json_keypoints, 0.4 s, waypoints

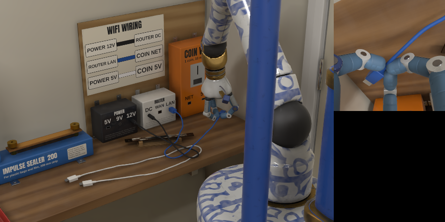R 516 -92 65, 7 -12 -99, 65 76 -5, 3, tips 0 -14 132, 4 3 131, -9 6 131. Base. Camera -832 681 790, 83 -37 -41, -41 -91 -2
{"arm": {"points": [507.5, -77.4, 183.6, 508.7, -101.2, 65.4, 524.0, -83.5, 64.3], "thumb": [0.0, -14.1, 131.9], "index": [3.6, 2.6, 131.1], "middle": [-8.6, 6.3, 131.0]}, "base": [0.0, 0.0, 0.000]}

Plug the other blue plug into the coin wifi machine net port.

{"arm": {"points": [539.4, -75.3, 196.4, 553.1, -103.3, 80.0, 557.7, -83.9, 77.6], "thumb": [0.0, -4.1, 125.9], "index": [-7.4, -4.4, 121.1], "middle": [2.4, -1.7, 122.0]}, "base": [0.1, 0.0, 0.000]}
